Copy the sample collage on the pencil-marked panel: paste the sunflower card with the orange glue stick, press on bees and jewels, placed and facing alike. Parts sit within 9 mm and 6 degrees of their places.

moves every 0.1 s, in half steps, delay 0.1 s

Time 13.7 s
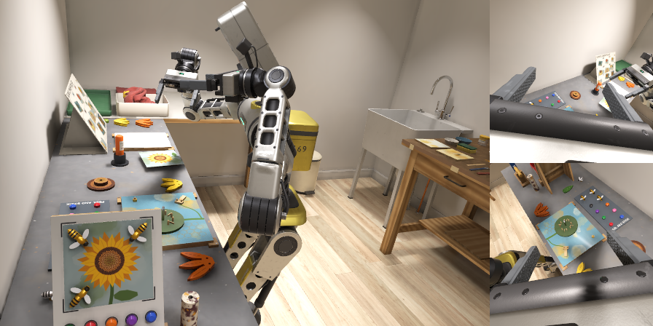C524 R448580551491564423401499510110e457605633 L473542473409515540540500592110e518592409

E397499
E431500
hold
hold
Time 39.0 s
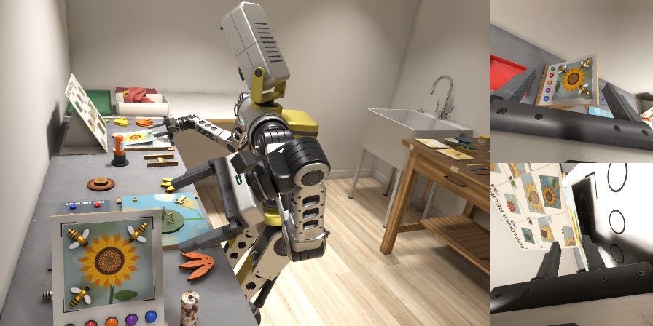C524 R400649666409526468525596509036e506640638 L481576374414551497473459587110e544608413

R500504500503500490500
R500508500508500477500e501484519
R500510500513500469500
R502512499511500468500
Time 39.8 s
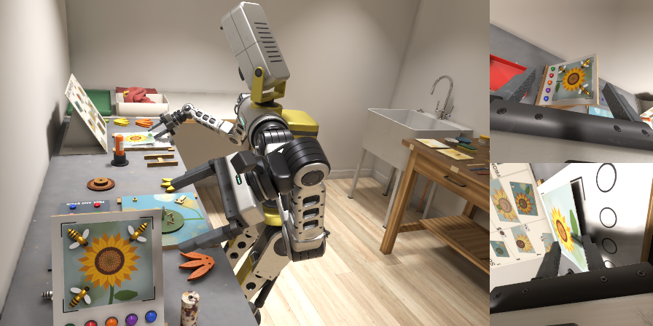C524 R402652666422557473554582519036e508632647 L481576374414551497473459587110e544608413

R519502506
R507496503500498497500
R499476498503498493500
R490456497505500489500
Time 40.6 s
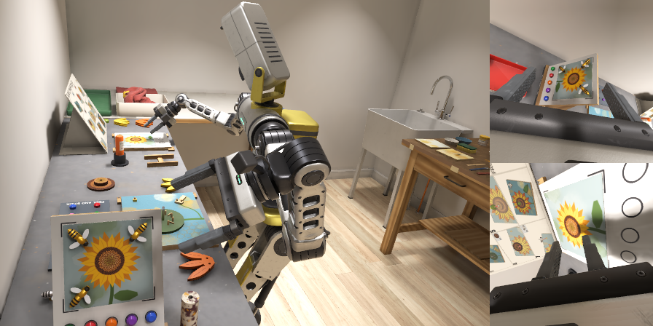C524 R396646664430567475563574522019e503623653 L481576374414551497473459587110e544608413

R441524478
R456534482
R476540490
R490540497e487518482
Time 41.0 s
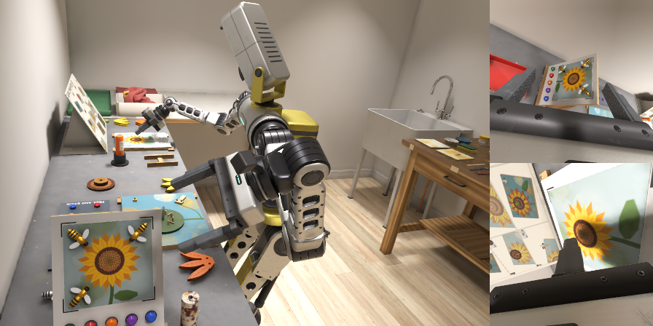C524 R385651660430567475563574522000e492623650 L481576374414551497473459587110e544608413

R499536498
R500526500
R501514502
hold
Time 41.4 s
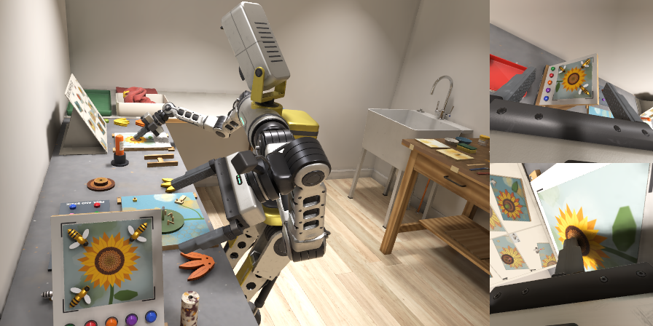C524 R384657660429566475562575522000e490625647 L482576374414551497473459587110e544608413

hold
R501488502
R500460500
R501430494504498502500
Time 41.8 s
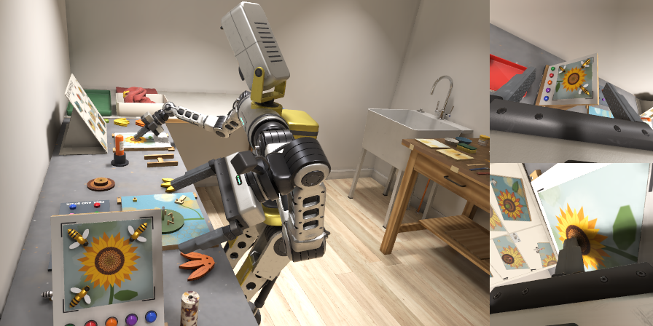C524 R384655660430567475563574522000e490625647 L481576374414551497473459587110e544608413

R505414487509494506500
R509412481513492508500
R510416476517492510500e514482517
R508430477517492510500e511488512
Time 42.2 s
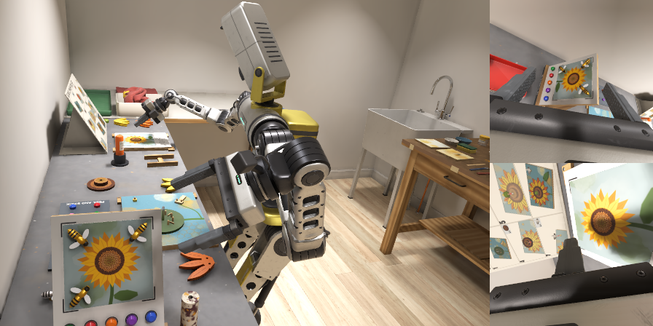C524 R386637657428565477559575530000e493620652 L481576374414551497473459587110e544608413

R506444481513492508500
R505468489
R502490496501498502500
hold
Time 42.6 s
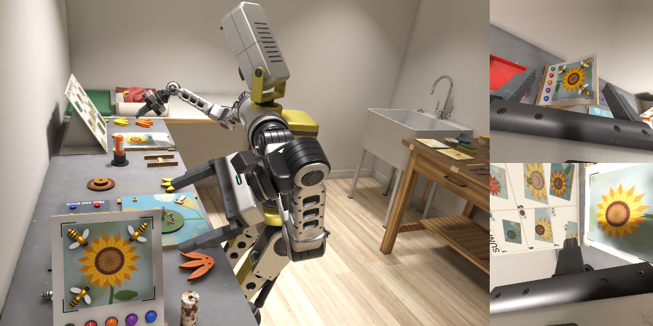C524 R387627653426564479554575539000e495617654 L481576374414551497473459587110e544608413

hold
B500500501
B500500508
B499500521
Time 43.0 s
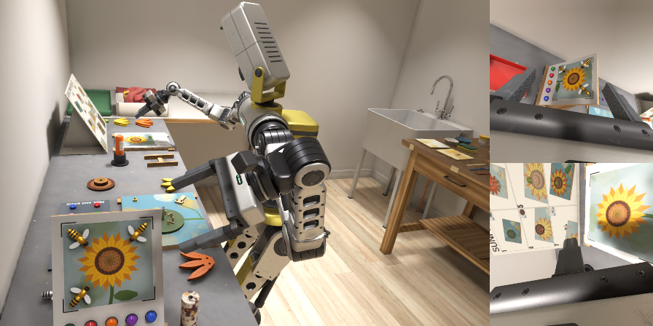C524 R387627653426563479553575539000e495618654 L482576374414551497472459587110e544608413

R499500498 L502500499 B498500536
B497500549
R498498497 L503500498 B497500559
B497500567
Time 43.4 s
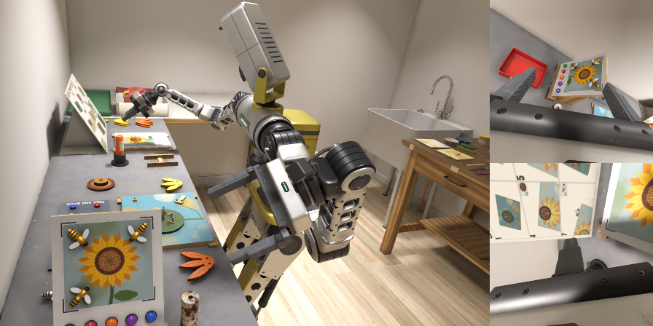C524 R375627635429563470548575545000e484618650 L503576369415551487462459583110e557608415

R499500498 L502500499500498500500 B497500571
B496500572
B496499570
B497499564
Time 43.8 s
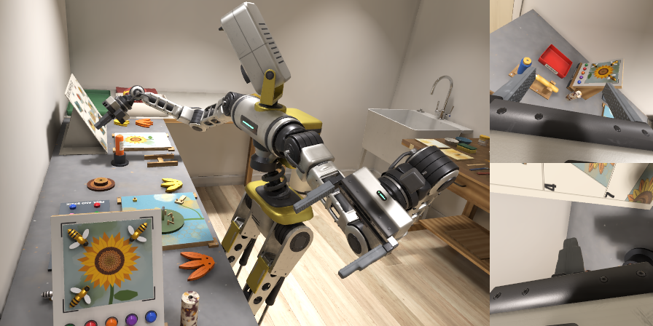C524 R359627598437564456538575554000e463617637 L541576366420551468445459573110e584608422

B498500555
B498500544
R500500502 L498500500 B498500531
R501500504 B499500516
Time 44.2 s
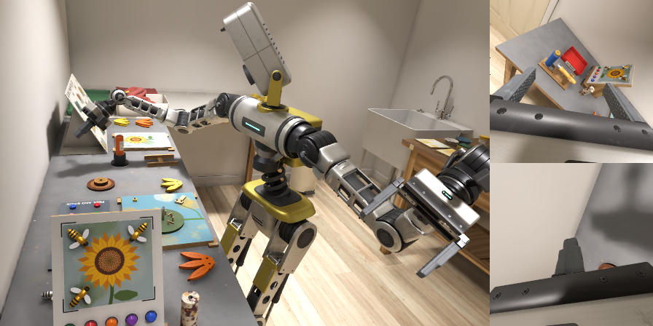C524 R353627570444564447529575559000e449617623 L569576369426551456434459563110e604608432

R501500506 L494500501500502500500
R500500502
hold
hold
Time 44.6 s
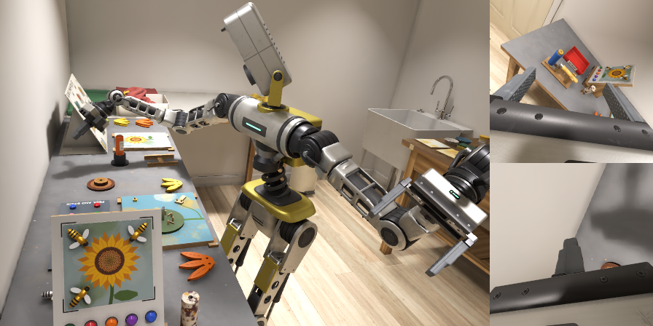C524 R353627568445564446528575560000e447617621 L571576370426551456434459563110e607608434

R502500496502500500540 L500500500
R511506471506494501540
R524512441512488501540
R533516418518484500530
R536518408522484502500
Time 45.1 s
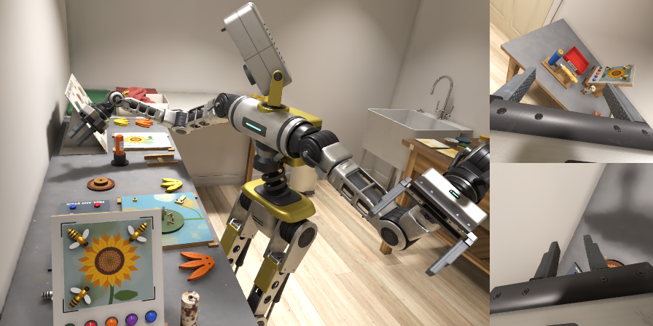C524 R356629562447566446525572564040e446617620 L571576370426551456434459563110e607608434

R538520403522482502500
R540520403522482500500
R538518403522482500500e469514439
R538518403522482502500e470516431
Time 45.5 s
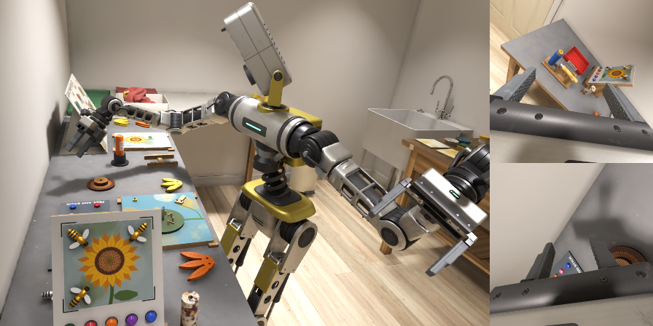C524 R364633542453574452515560578057e440617613 L571576370426551456434459563110e607608434

R538520403520482502500e474514426
R538520405520482500500
R538520405522482500500
R538518403522482502500
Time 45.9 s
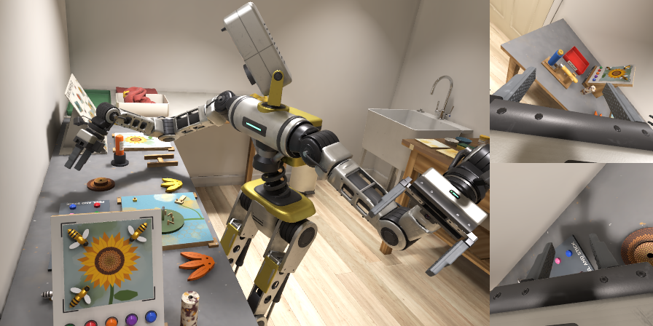C524 R372637521459581459504547588057e434620597 L571576370426551456434459563110e607608434

R538518403522482502500
R538518405522482500500
R536518406520482500500
R536518406520482502500
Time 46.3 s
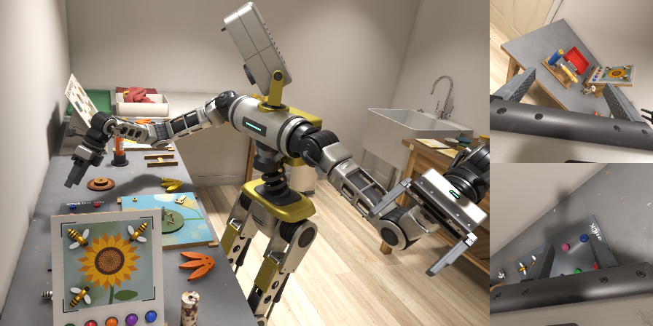C524 R380641500463587468491531595057e430619578 L571576370426551456434459563110e607608434

R538518405522482502500
R538518405522480502500
R538518405522480502500
R536518408520482502500e521460399
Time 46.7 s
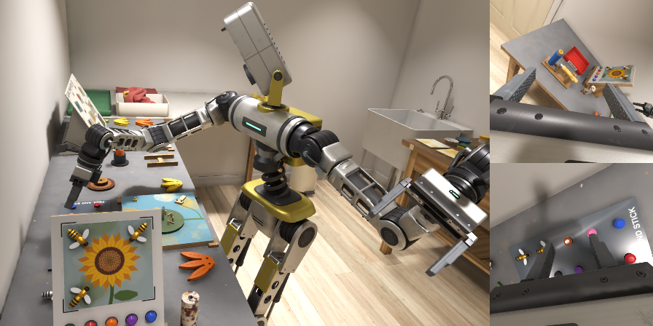C524 R388645479466592478477515596057e431615556 L571576370426551456434459563110e607608435

R533514418518486500500e526456409
R525512435514488500500
R514506462508492501500
hold
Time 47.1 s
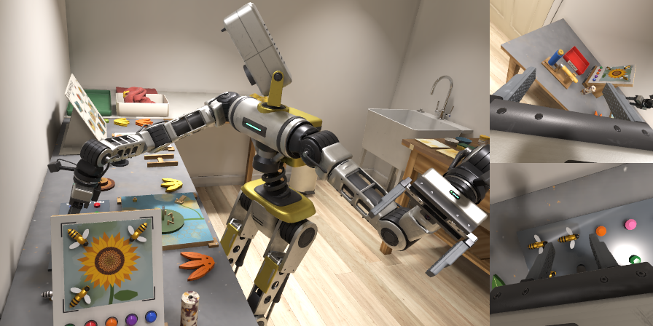C524 R395648462468594487466501594057e437606536 L571576370426551456434459563110e607608434

hold
hold
R494526499500502498500
R486550500
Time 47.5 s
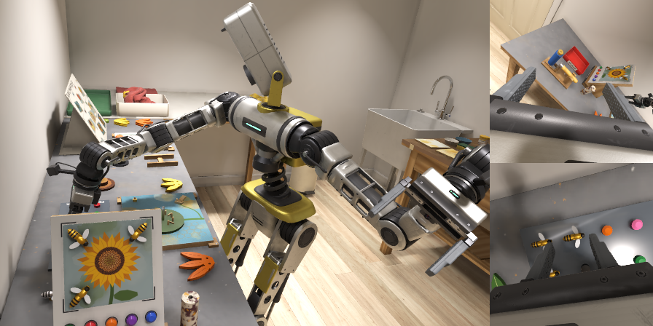C524 R396649460468594488465500594057e438606534 L571576370426551456434459563110e607608434

R488554499500502500500
R492540499
R498524498
hold
